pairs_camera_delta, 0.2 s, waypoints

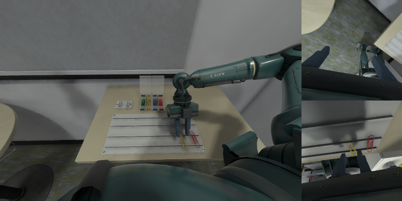R 130 131 441, 7 98 20, 99 -9 11, 28. L -502 -20 122, 0 72 69, 93 -26 27, 110. Base. Head -22 44. Camera 444, 0 -72 -69

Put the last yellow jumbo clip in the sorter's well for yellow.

R: position x=+3 y=+6 z=-4 rotation rx=-1.1 ry=-0.2 rz=-0.2 | L: position x=+0 y=+0 z=+0 | base forward=+0 left=+0 turn_left=+0.0 | head pan=+0.1 tilt=+0.0
